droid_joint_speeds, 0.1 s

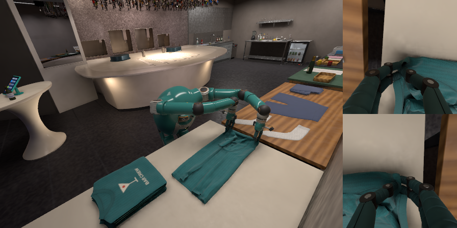R joints 132 -3 -79 56 99 -89 -11, 398 247 53, 0 -3 -100, -13 99 -3, 0, tips 0 -11 145, 12 4 147, -12 4 147. L joints 106 69 -69 78 -86 92 -41, 605 293 54, -1 -2 -100, 25 -97 1, 0, tips 0 9 146, 12 -5 147, -12 -4 146. Torso joints 360. Base. Camera 1093 -643 788, -77 41 -48, 50 86 -6

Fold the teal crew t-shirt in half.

[0.07, 0.21, 0.11, 0.24, 0.02, -0.08, 0.00, 1.00, 0.000, 0.000, 0.000, 0.000, 0.000, 0.000, 0.000, 0.000, 0.000, 0.17, -0.07, 0.01, -0.01, -0.03, 0.19, 0.06, 1.00, 0.000, 0.000, 0.000, 0.000, 0.000, 0.000, 0.000, 0.000, 0.000, 0.000, 0.000, 0.000, 0.00]
